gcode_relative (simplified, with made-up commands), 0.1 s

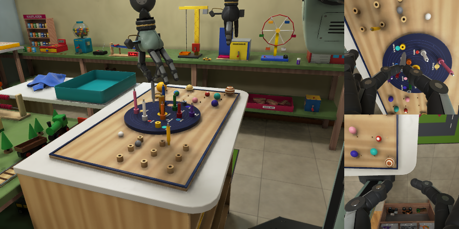R 409 -363 251, 0 0 -100, 10 -100 0, 31, tips 0 -25 145, 23 102 129, 0 23 146, -23 102 129. L 554 133 203, -8 3 -100, 96 -28 -9, 1, tips 0 11 144, 23 -79 145, 0 -8 146, -23 -80 144. Base. Camera 162 891 435, 36 -84 -40, -92 -38 -3

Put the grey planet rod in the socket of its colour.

T1 G91 G1 X0.0 Y0.0 Z0.0 A0.0 B0.0 C0.0 S30.8
T2 G91 G1 X-2.2 Y-23.5 Z1.4 A0.0 B0.0 C0.0 S0.0
